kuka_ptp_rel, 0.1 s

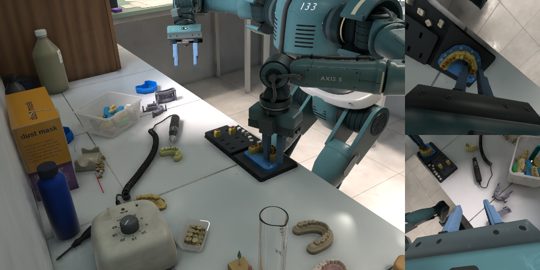R joints 79 76 -68 131 -82 61 -5, 396 -181 142, 32 54 -77, 86 -51 0, 50. L joints 86 63 -88 114 88 -89 -106, 411 276 37, 0 0 -100, -40 92 0, 21. Torso joints 263. Base. Camera 895 838 515, -41 -77 -49, -87 50 -6

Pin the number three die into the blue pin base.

R: PTP_REL {A1 0.00, A2 -0.05, A3 -0.01, A4 -0.05, A5 -0.02, A6 0.02, A7 0.01}
L: PTP_REL {A1 0.82, A2 -0.40, A3 0.76, A4 -0.19, A5 1.03, A6 -1.29, A7 0.72}
L: GRIP(30.1)
